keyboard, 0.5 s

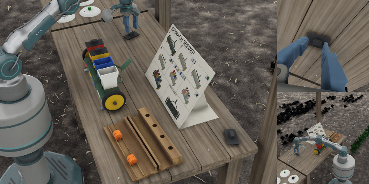R -111 1145 1912, 0 100 0, -77 0 -63, 44. Base. Camera 1196, -3 64 76, 100 5 0

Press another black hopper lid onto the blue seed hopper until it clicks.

> d2 f27 w2
